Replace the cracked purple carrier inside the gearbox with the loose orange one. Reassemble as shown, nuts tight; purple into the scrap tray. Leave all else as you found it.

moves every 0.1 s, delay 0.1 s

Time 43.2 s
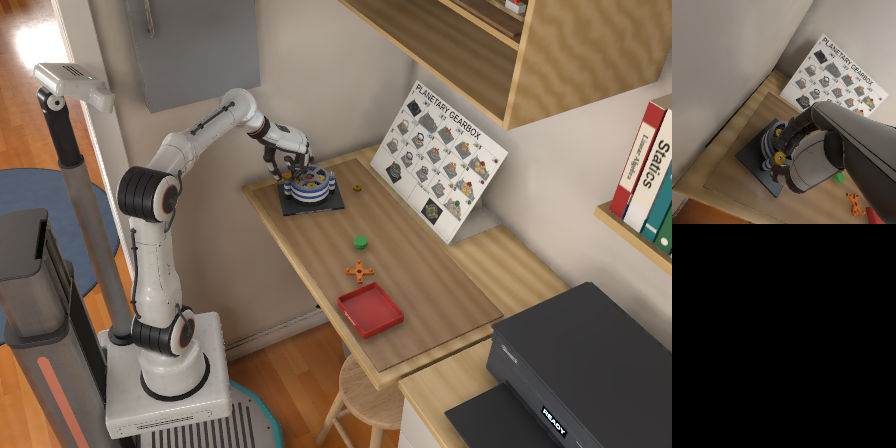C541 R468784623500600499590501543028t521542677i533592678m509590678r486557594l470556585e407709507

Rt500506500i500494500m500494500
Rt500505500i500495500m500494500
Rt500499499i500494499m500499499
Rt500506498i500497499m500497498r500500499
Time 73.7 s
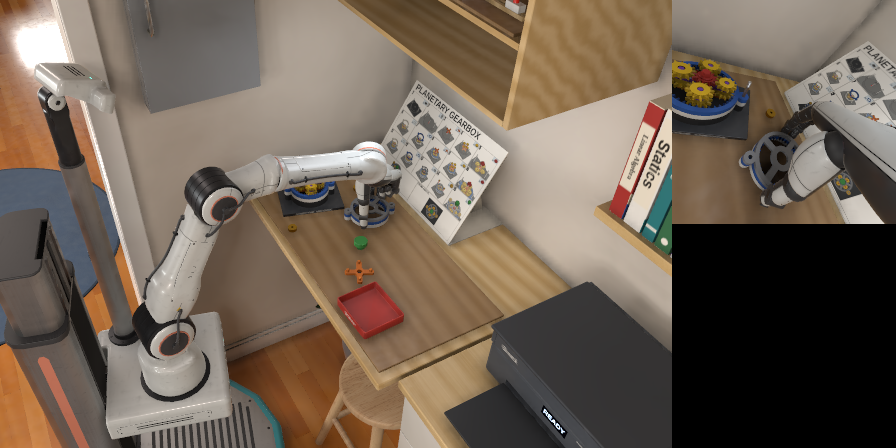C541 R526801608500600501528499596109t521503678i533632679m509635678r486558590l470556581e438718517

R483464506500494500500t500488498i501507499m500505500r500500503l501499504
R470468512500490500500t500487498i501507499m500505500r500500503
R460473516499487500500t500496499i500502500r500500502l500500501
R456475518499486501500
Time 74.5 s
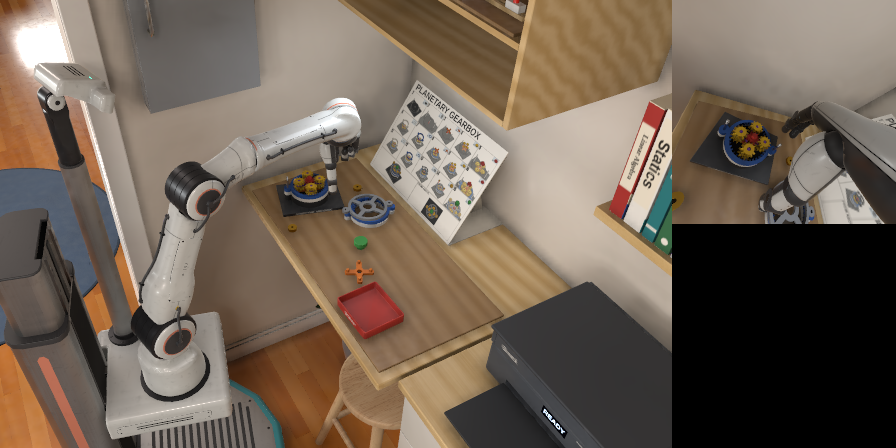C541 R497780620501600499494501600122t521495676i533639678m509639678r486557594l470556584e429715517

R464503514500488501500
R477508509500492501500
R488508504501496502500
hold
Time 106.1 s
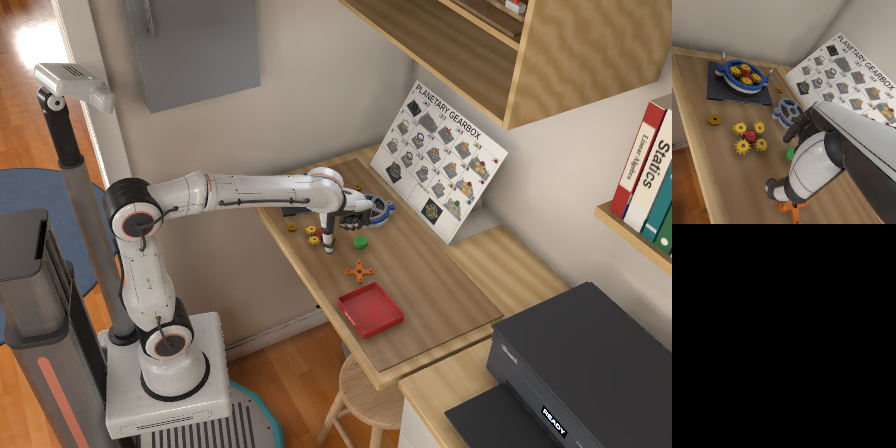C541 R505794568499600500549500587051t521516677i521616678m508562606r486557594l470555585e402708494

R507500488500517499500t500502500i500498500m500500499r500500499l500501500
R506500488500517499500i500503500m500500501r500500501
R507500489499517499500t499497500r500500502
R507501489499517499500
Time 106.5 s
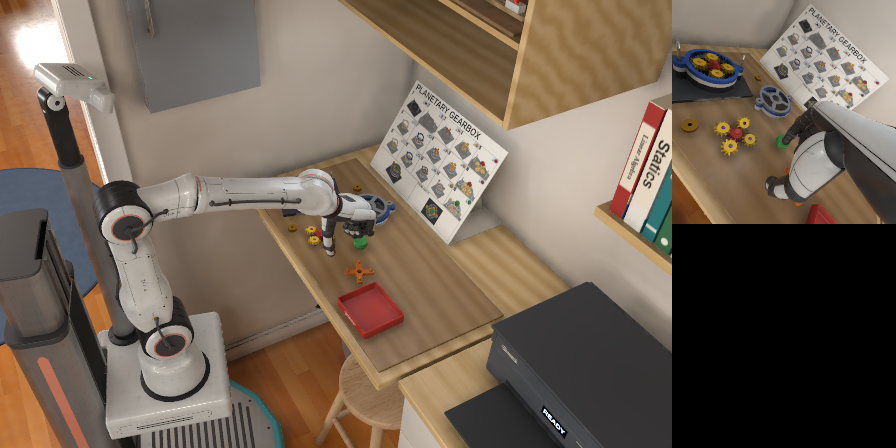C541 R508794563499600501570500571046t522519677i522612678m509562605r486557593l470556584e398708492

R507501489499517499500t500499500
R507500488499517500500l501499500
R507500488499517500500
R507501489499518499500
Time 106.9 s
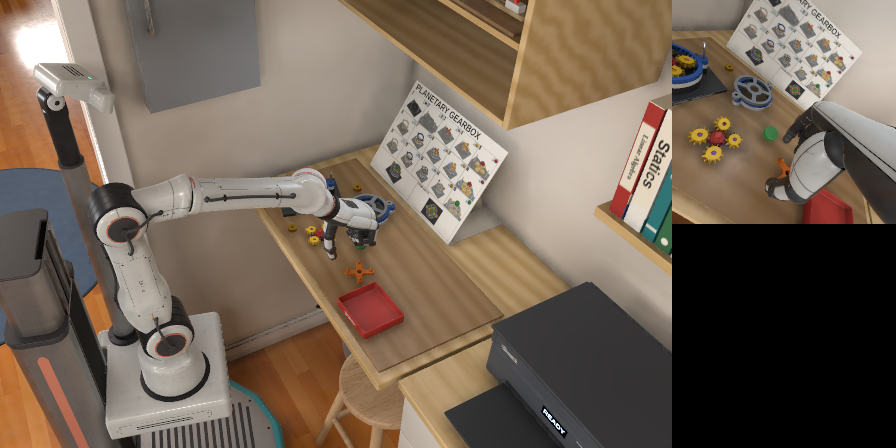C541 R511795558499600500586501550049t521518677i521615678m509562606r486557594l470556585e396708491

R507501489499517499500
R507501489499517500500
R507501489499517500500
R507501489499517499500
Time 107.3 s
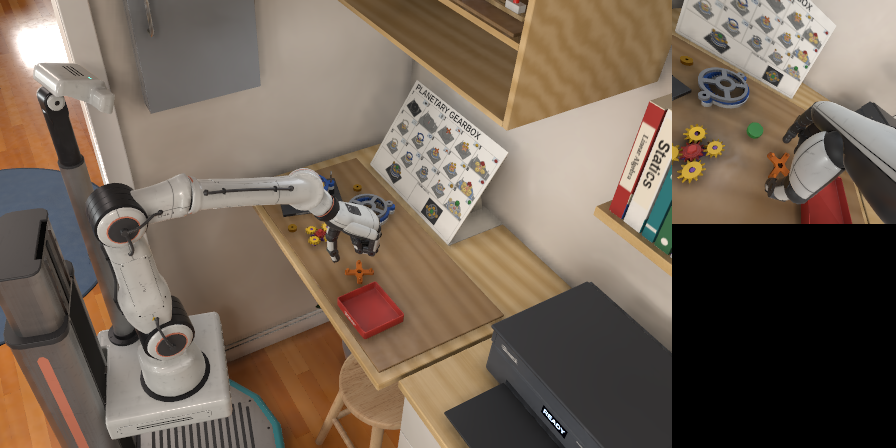C541 R515795553499600501598501522049t521518677i521615678m509562606r486557594l470555585e397708491

R506502490499515499500
R504506493499510500500
R502509496499506500500
R501507497
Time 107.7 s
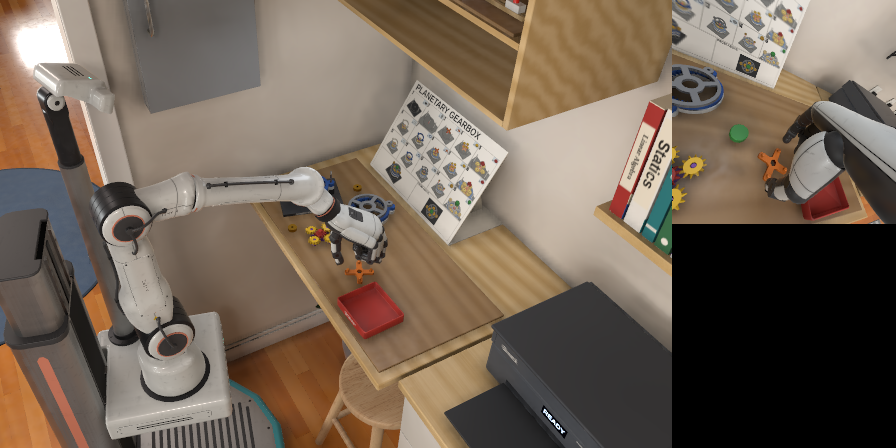C541 R517796549500600501600500504049t521518677i521615678m509562606r486557594l470555585e398708491

R500503499
hold
hold
R499504499
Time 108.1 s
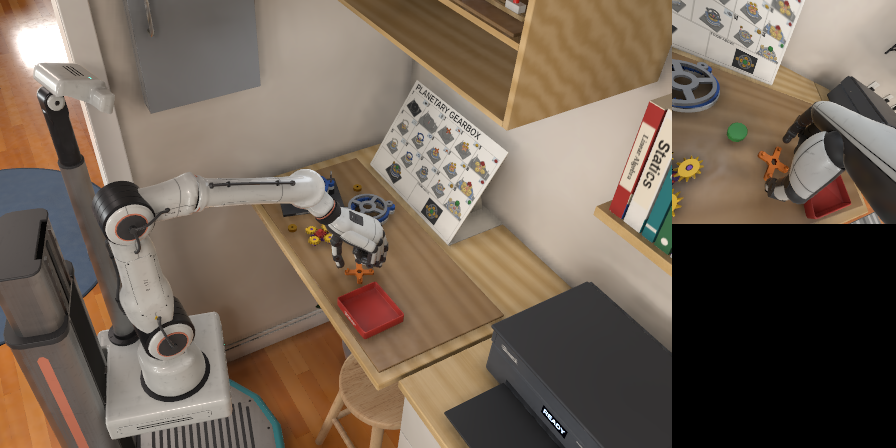C541 R518799549500600500600500501049t521518677i521615678m509562606r486557594l470555585e399708492

R500509499
R500510499
R500508499
R499505499
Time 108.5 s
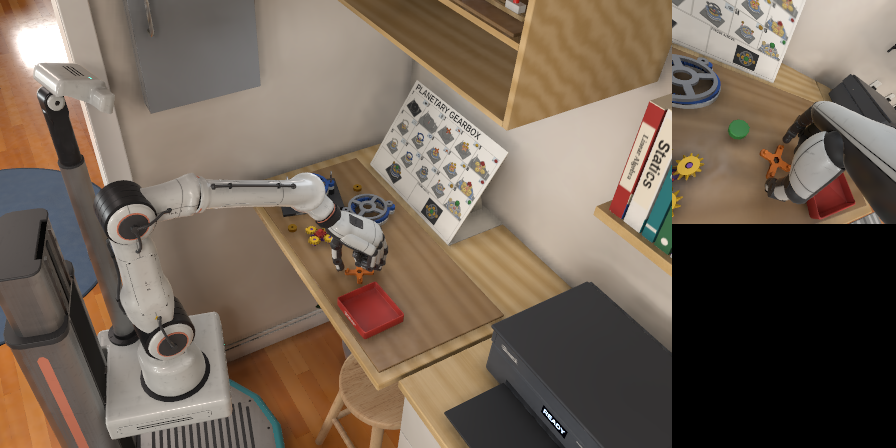C541 R518802549500600500600500501049t521518677i521615678m509562606r486557594l470555585e400708492

hold
hold
hold
Rt500505500i500495500
hold
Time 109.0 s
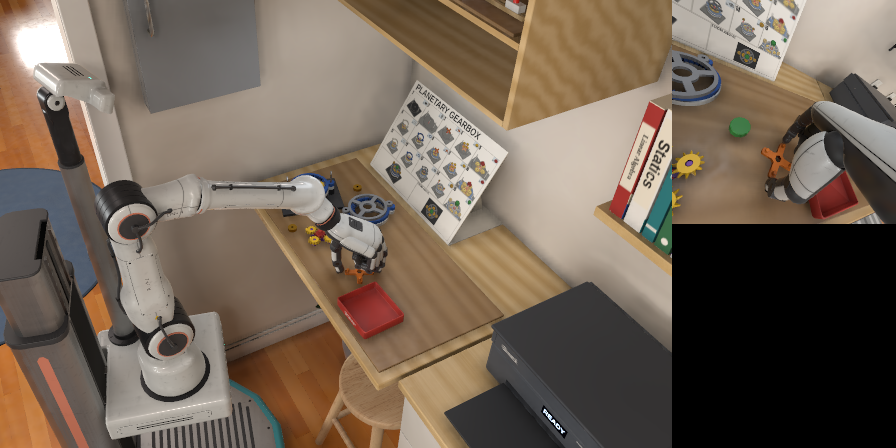C541 R517803549500600500600500501049t521518677i521615678m509562606r486557594l470555585e400708492

Rt500505500i500495500
Rt500504500i500495500
Rt500504500i500495500
Rt500501500i500499500
Rt500504499i500496499m500500498r500500498l500501498
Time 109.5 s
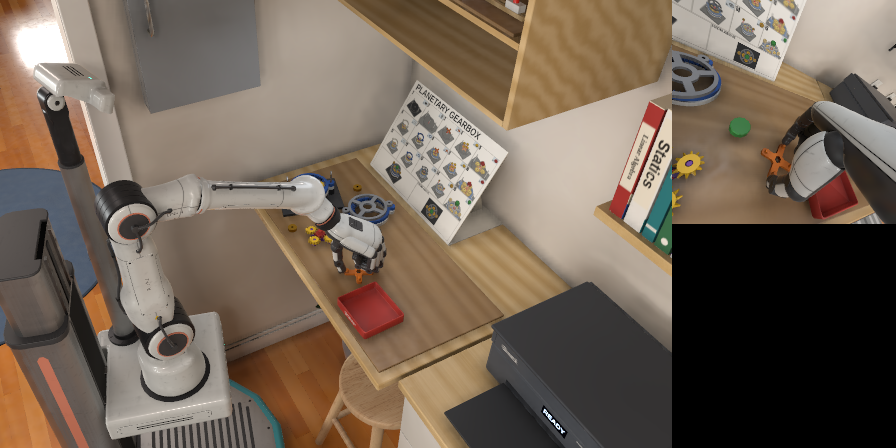C541 R517803549500600500600500501042t521523677i521609678m509562606r486557594l470555585e400708492

Rt501508499i501492499m500499495r500500496l501500496
Rr500500496l501500496
Rt500510499i500491499m500500495r500500496l501501496
Ri500491499m501500495r500500496l501501496
Rr500500496
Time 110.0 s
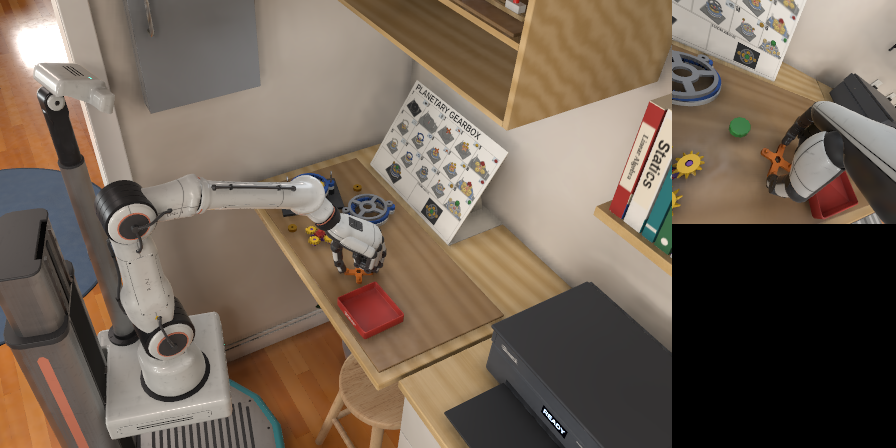C541 R517803549500600500600500501040t521524677i521608678m509562599r486557589l470556580e400708492

Rm500500496r499501496l500501497
R500494501500499500500m500500496r499501496l500500497
R499486503500498500500m500500496r499501496l500501497
R496482507500494500500m500500496r500501496l500501497
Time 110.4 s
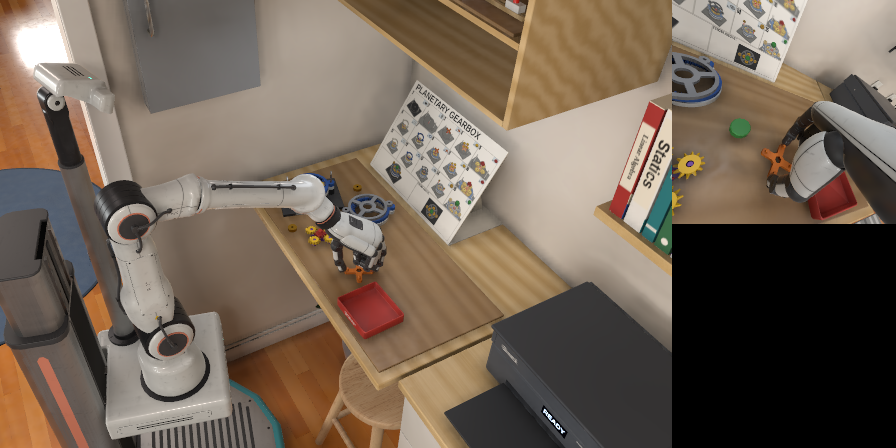C541 R517802549500600500600500502040t521524677i521608678m509562594r486558584l470557576e400708492

R493486512500488500500
R492490517500484500500m500502498r500502498l500501498
R491493518500483501500
R491493518500482500500
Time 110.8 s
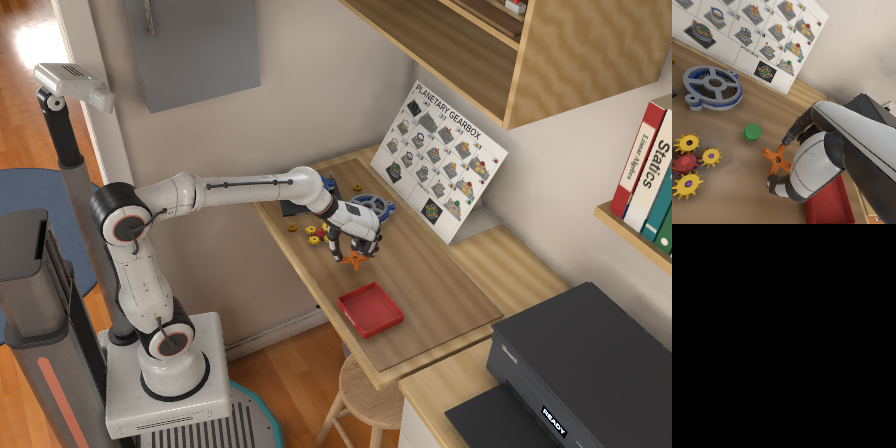C541 R514796556500600499598500521040t521524677i521608678m509563590r486559581l469559573e398708491

R491493519501482500500m500501499r499502499l500501500
R491494519501482501500
R491495520501482501500
R491496520501482500500
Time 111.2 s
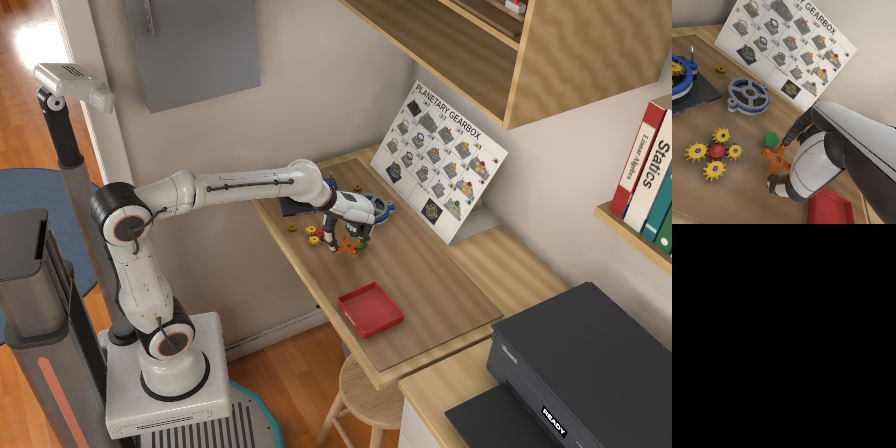C541 R510793564500600498588501547041t521524677i521608678m509564589r485561580l469560572e398708491

R491496519502482500500
R491495519502482501500
R491495519501483501500
R491496519501483501500
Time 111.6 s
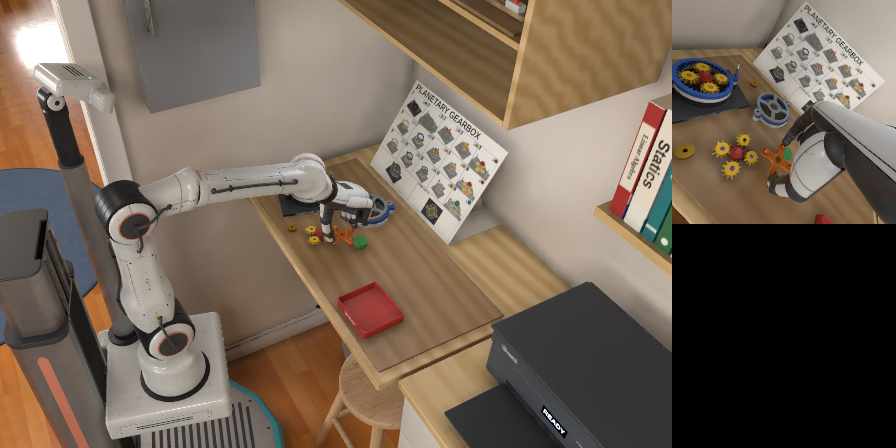C541 R507792573501600499572501570041t521524677i521608678m509564589r485561580l469560572e400708492

R490496519501482501500
R491495520501482501500
R491496520501482501500
R491496520501482501500
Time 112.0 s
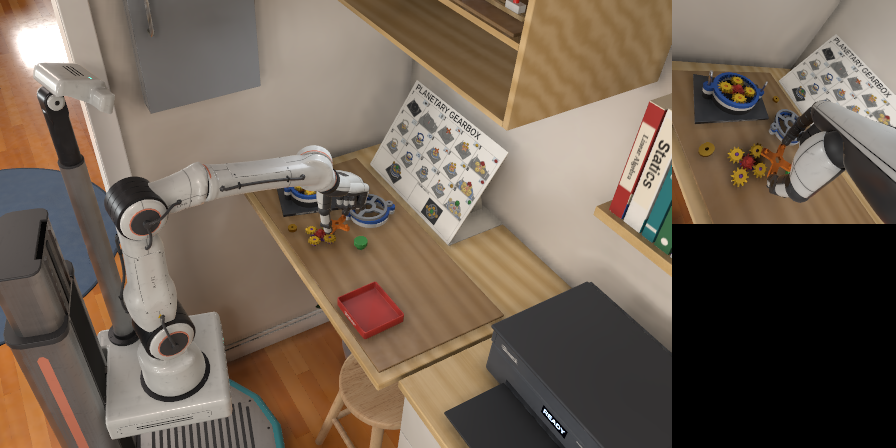C541 R503790582501600499550501586041t521524677i521608678m509564589r485561580l469560572e404708495

R491496519501483501500
R491495519501483501500
R490496519501482501500
R490496519501482501500
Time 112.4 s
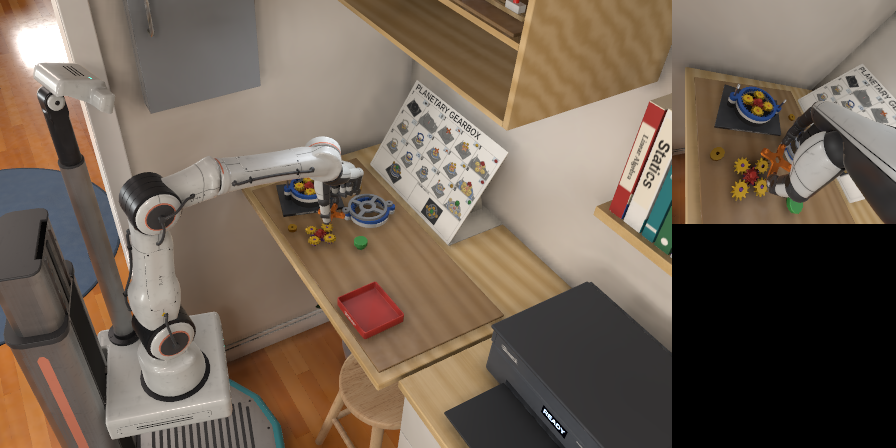C541 R499788591501600499525501597041t521524677i521608678m509564589r485561580l469560572e410709499

R491496519501483501500
R491495519501482501500
R491496519500482501500
R491496519500483501500
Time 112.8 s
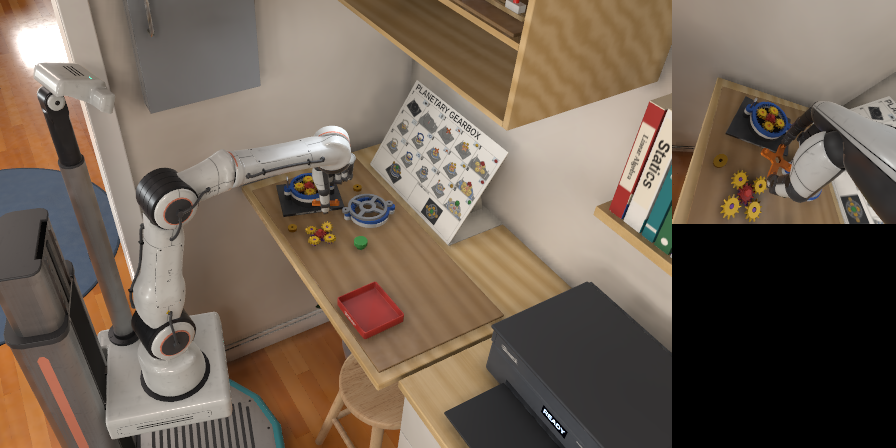C541 R495786600501600499498501600041t521524677i521608678m509564589r485561580l469560572e417710505

R491496520501483501500
R491495519501482501500
R490495518500482501500
R491496518500483501500
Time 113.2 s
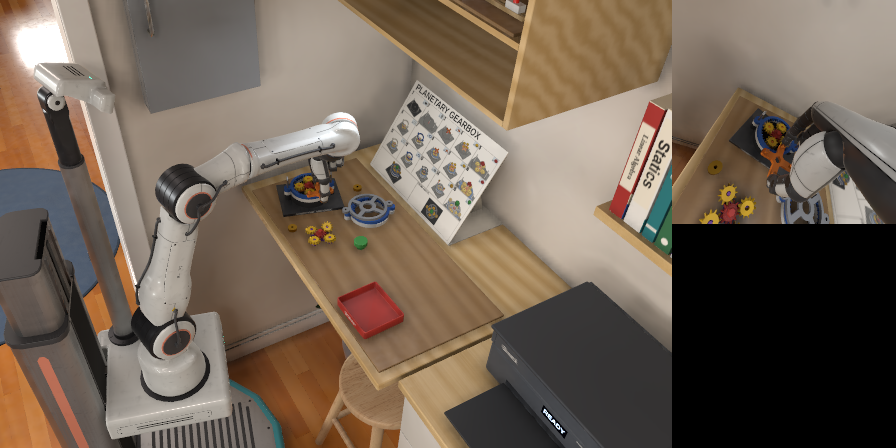C541 R491784609501600500470501595041t521524677i521608678m509564589r485561580l469560572e425713512

R491496519500483501500
R491495519500483501500
R490495519500483501500
R490496519500483501500
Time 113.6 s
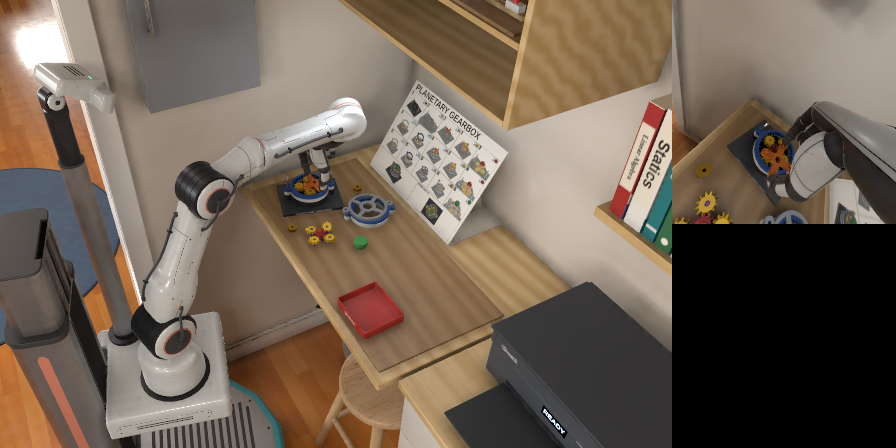C541 R487782618500600500446501584041t521524677i521608678m509564589r485561580l469560572e433718521

R491497517500484501500
R493500514500487501500
R496505509500492500500
R497507504500496500500
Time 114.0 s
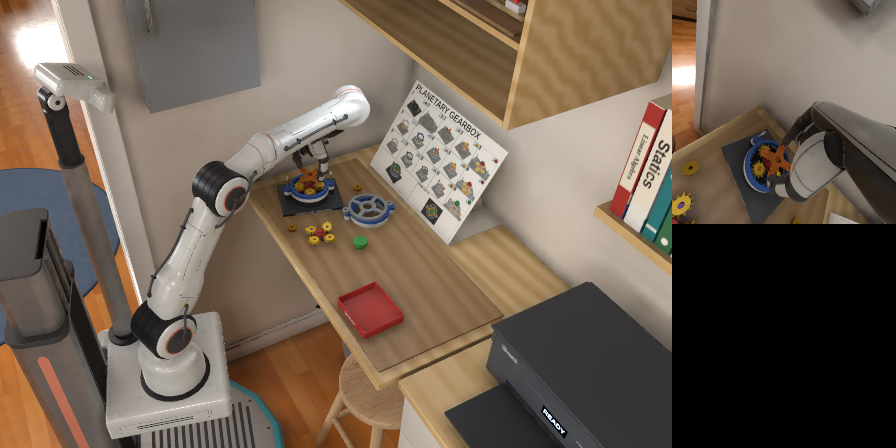C541 R483782625500600499428500570041t521524677i521608678m509564589r485561580l469560572e439725531

hold
hold
R500498499501500500500
hold
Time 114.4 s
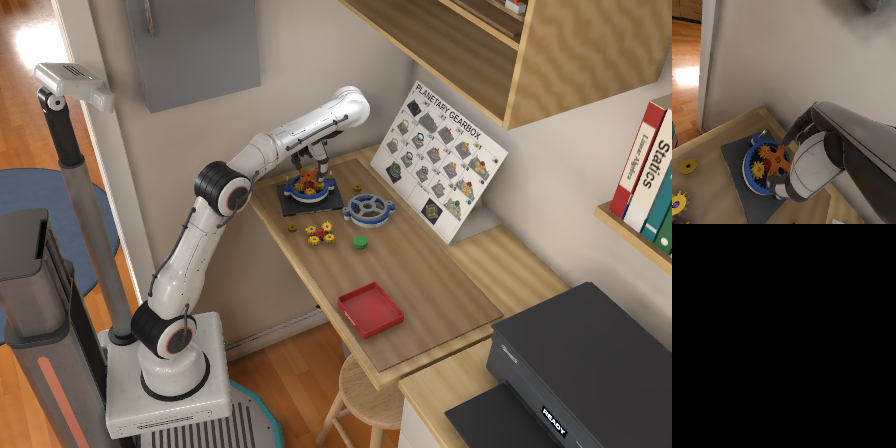C541 R483784626500600499427500568041t521524677i521608678m509564589r485561580l469560572e440726533

hold
R499499498
R499500497500500501500
R499501497
R499504498
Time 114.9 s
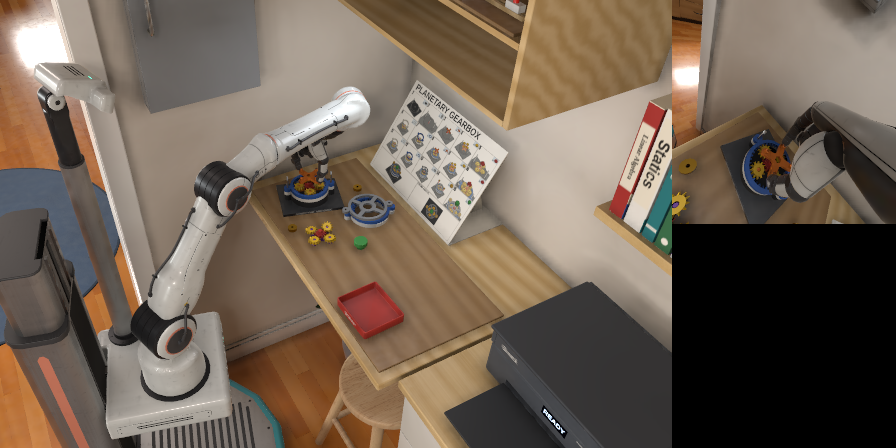C541 R483784626499600500427500568041t521524677i521608678m509564589r485561580l469560572e440726533

R499504498
R499504499
R499504499
R499505499
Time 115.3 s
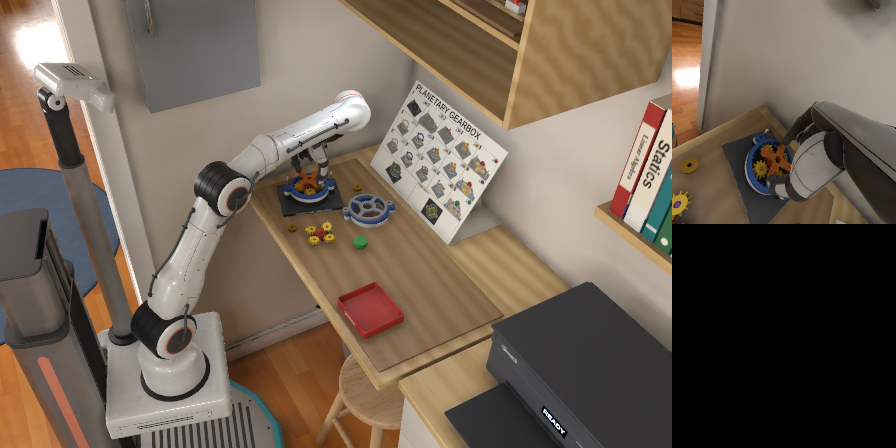C541 R483786625499600500427499568041t521524677i521608678m509564589r485561580l469560572e440726532

R499504499
R499504499
R500503499
R500501500
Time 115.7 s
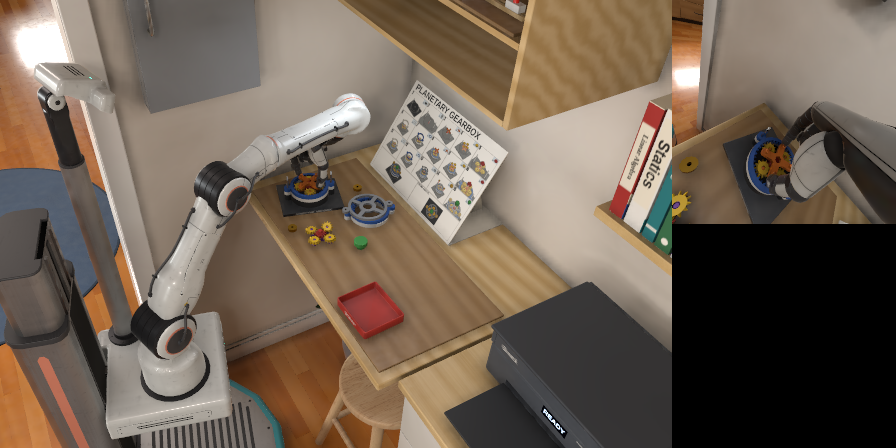C541 R483789626499600500427499568041t521524677i521608678m509564589r485561580l469560572e440726532

R500500500
R500500500
hold
hold
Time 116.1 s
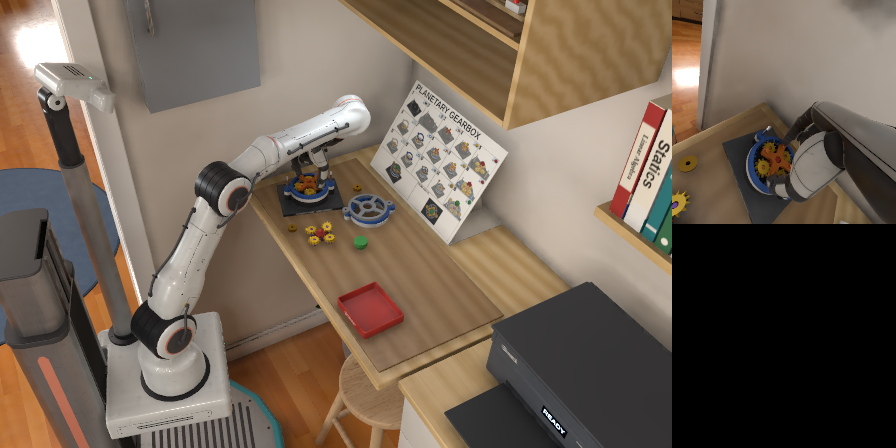C541 R483789626499600500427499568041t521524677i521608678m509564589r485561580l469560572e440726533

hold
Rt500505500i501495500
Rt501500500i500499500
Rt500499500i500501500
Rt500498500i500502500
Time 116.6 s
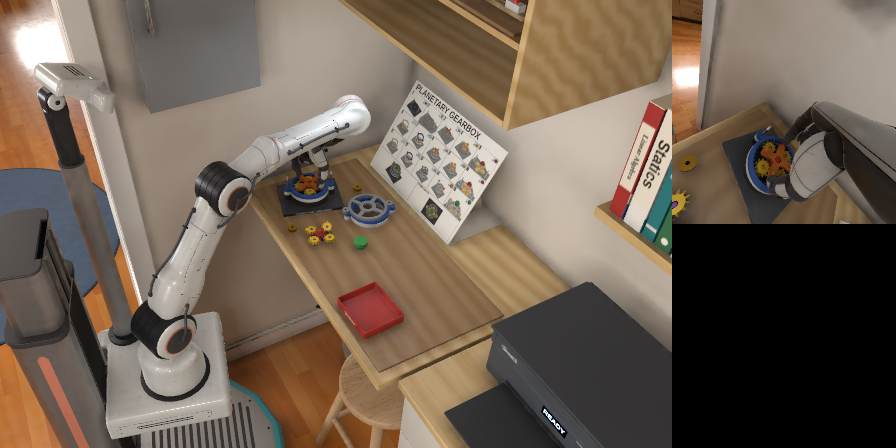C541 R483789626499600500427499568043t521522677i521609678m509564589r485561580l469560572e440726533

Rt500498500i500502500
Rt500497500i500503500
Rt500495500i500505500m500498506r500497504l501497503
Rt500496500m500499508r501496505l500498504
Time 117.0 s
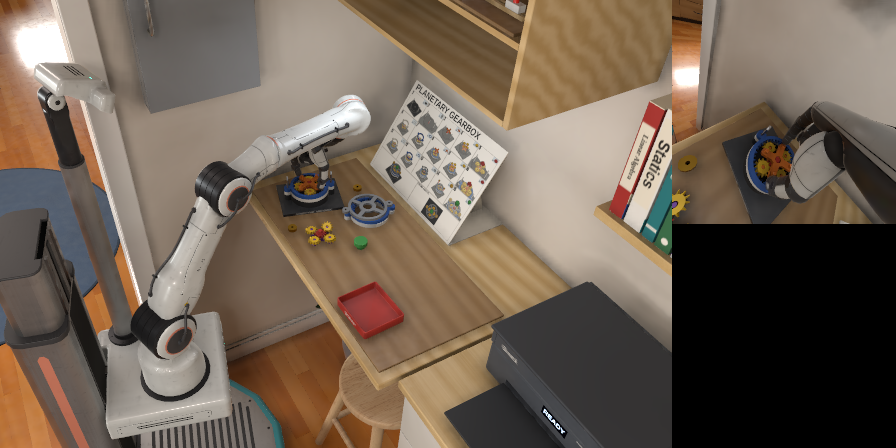C541 R483789626499600500427499568046t521520677i521612678m509564589r485561580l469560572e440726533

Rt500498500m500499508r500498509l501497508
Rm500500509r500499506l501499505
Rm500499508
Rr500500503l501500502
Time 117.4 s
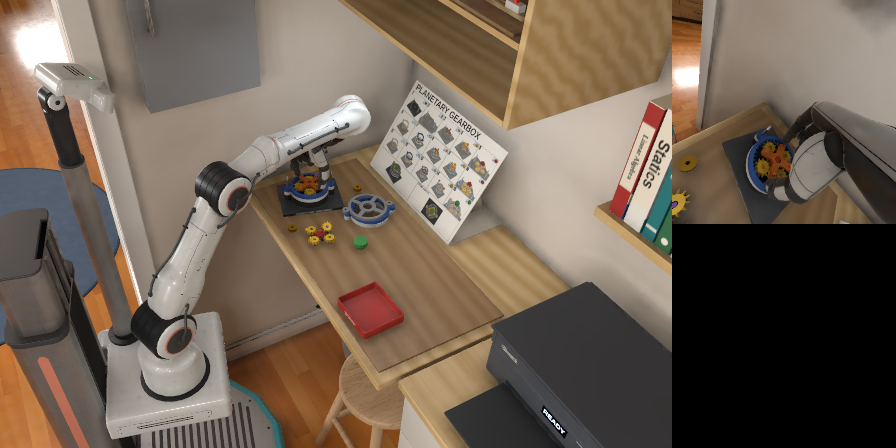C541 R483789626499600500427499568050t521517677i521615678m509562603r486557589l469556580e440726533

R499495499r500500503l500500502
R499488499m500500501r500500503l500500502
R501484494r500500503l500500502
R503486486500500499500l501500502
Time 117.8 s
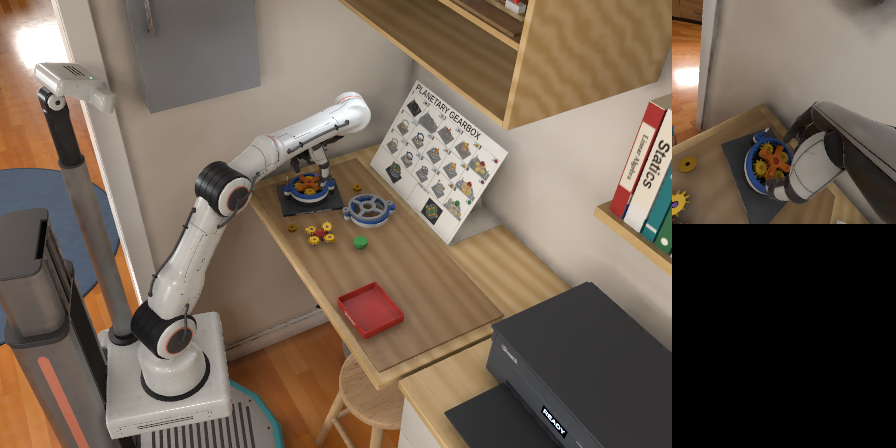C541 R483786626499600500427499568050t521517677i521615678m509562605r486557592l469556582e440726533

R505492483
R504500485l501499501
R503504490
hold
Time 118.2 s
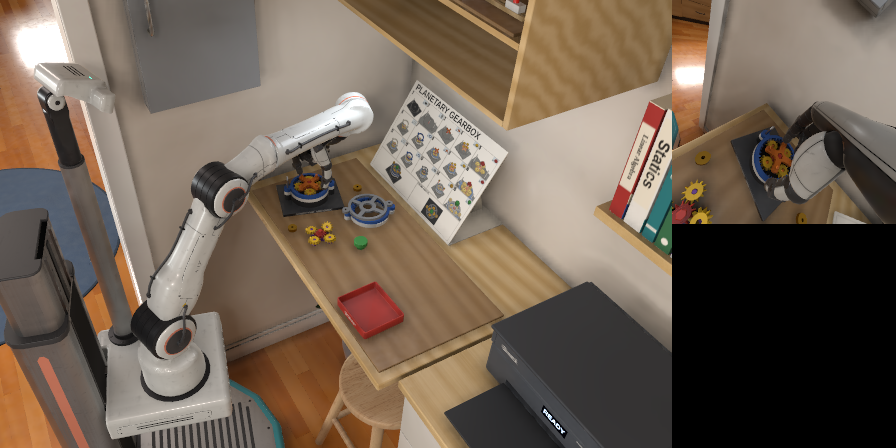C541 R485785620500600500427500568050t521517677i521615678m509562605r486557594l470556584e439724529

hold
hold
R503498491500499499500t500506500i500494500
R509497481500498499500t500511500i500489500
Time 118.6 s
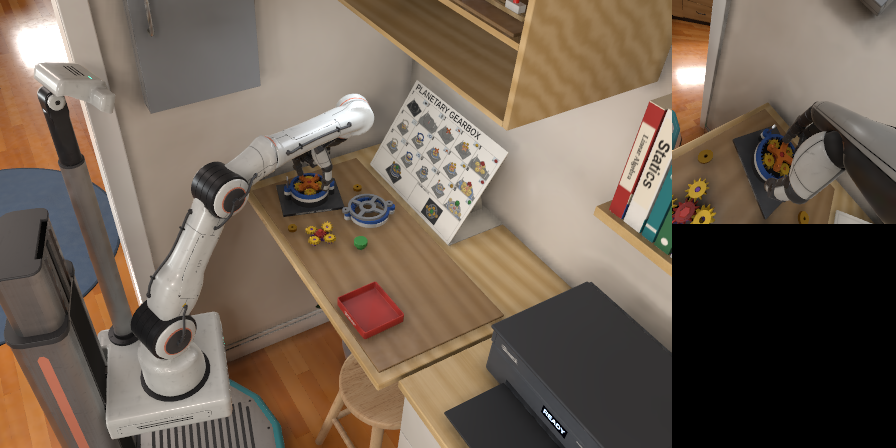C541 R486785619500600500427500568050t521517677i521615678m509562605r486557594l470555584e439723529

R515499469500496500500t500512500i500488500
R520503460500494500500t500511500i500488500
R521508457499494500500t500510500i500495500
R521512456499494501500t500503500i500495500
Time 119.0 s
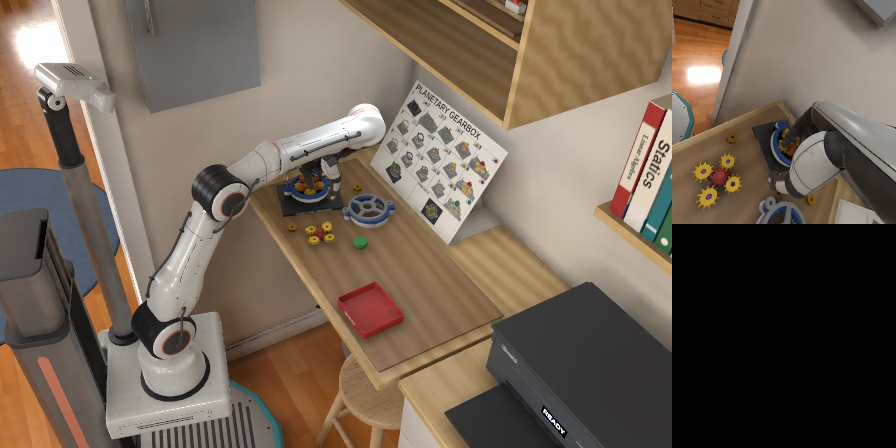C541 R493786605501600501422500563029t521531677i521601678m509562605r486557594l470555584e440722524

R521515458499494501500t500504500i500497500
R519515462498494500500t501506498i501491498m500500499r500500499l500500499
R513514474498496500500t500502500i500498500m499500500r500499500l500500501
R506513485498498500500r500500501l500500501
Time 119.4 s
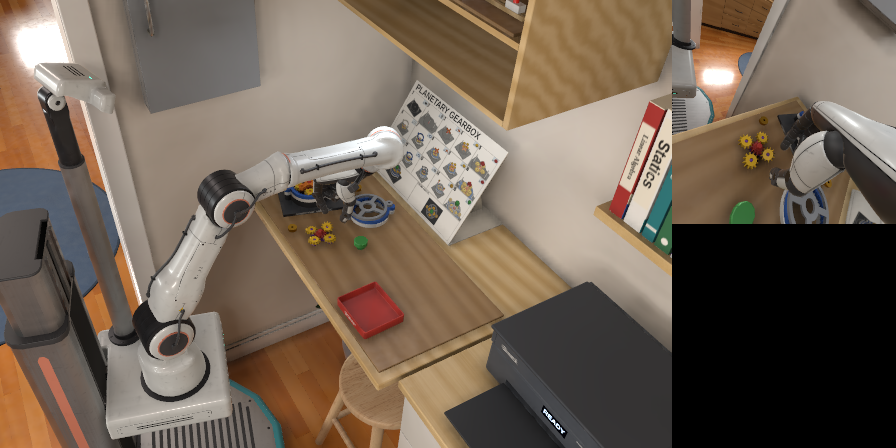C541 R502792588501600501417500556019t522538676i522594677m509562604r486557593l470555584e444722520

R502508494r500500501
R500502498m500500501
hold
Rr500500499
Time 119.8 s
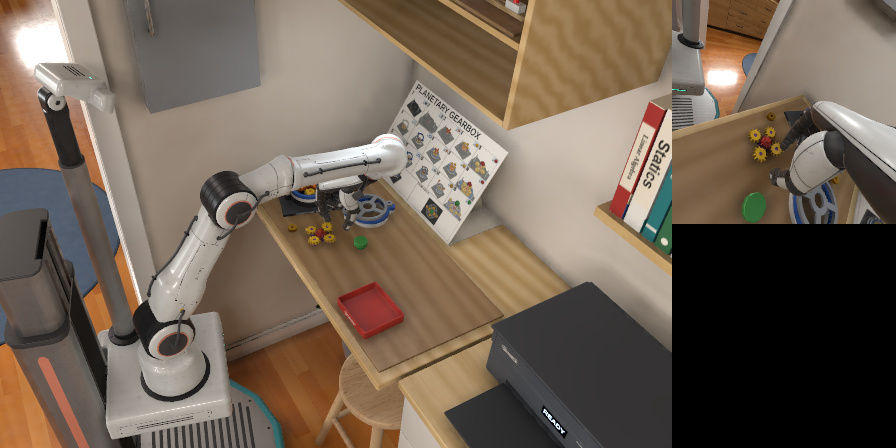C541 R503795586500600500416501555022t521536677i522597678m509561605r486557594l470555585e445723519

R499499499
R498501500
R497503501
R497503501
R498502501
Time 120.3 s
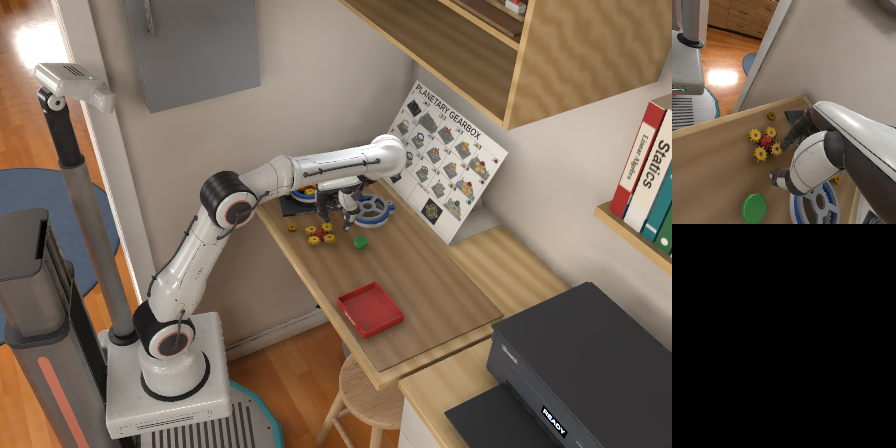C541 R502797586500600499416501555022t521536677i522597678m509561605r486557594l470555585e445723519

R499502501
R499502502
R499503501
R499503500
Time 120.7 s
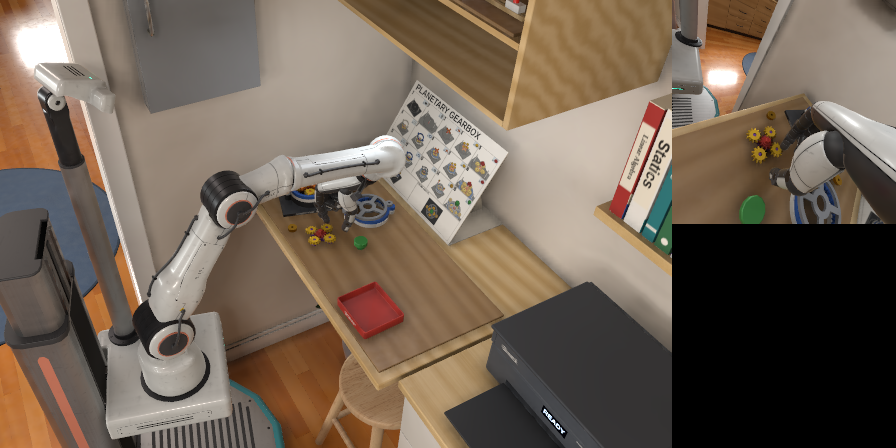C541 R502798587500600499416501555022t521536677i522597678m509561605r486557594l470555585e445723520

R499502499
hold
hold
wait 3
R498499498
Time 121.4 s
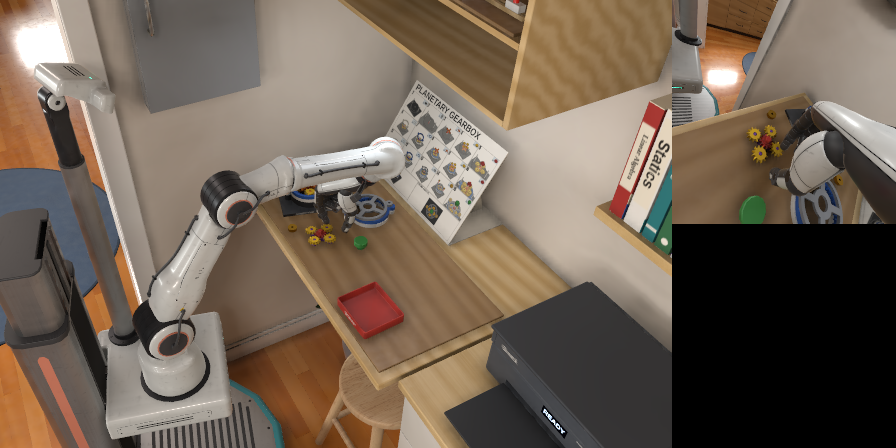C541 R502799588501600499416501555022t521536677i522597678m509561605r486557594l470555585e445723520

hold
hold
hold
R495492501
R489488502501499500500
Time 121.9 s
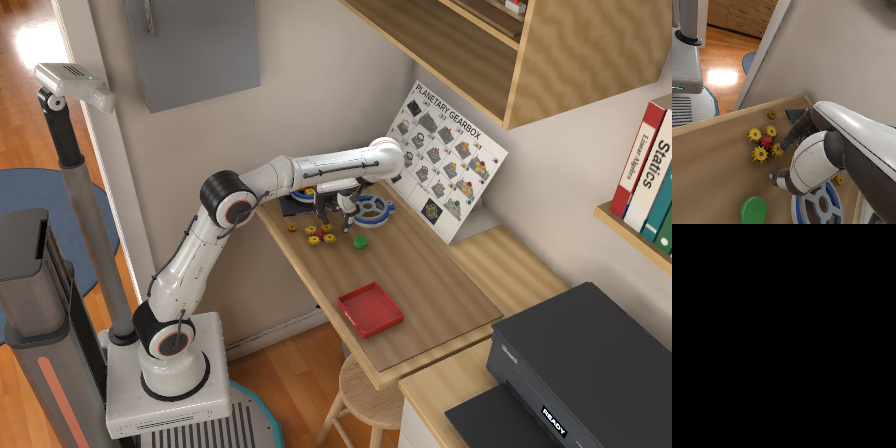C541 R501799587500600499416501555022t521536677i522597678m509561605r486557594l470555585e444722520

R485495503
R486505503500499501500
R491505502
hold
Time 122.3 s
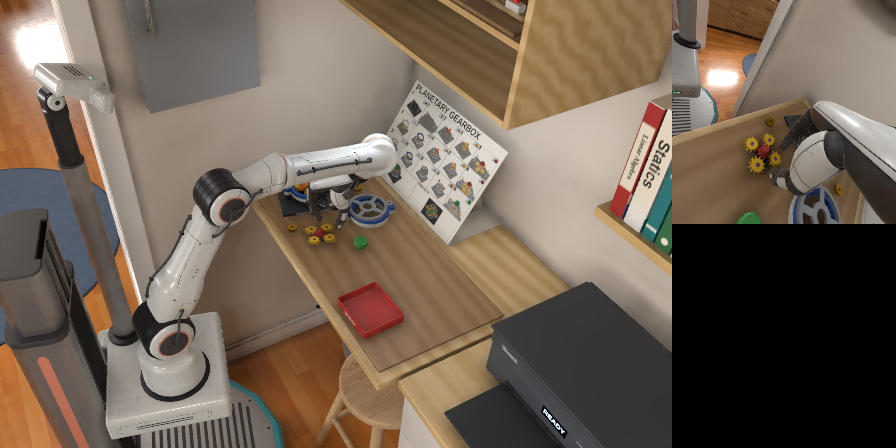C541 R496798589500600500416500554022t521536677i522597678m509561605r486557594l470555585e442721519

hold
hold
R500505499
R500511499
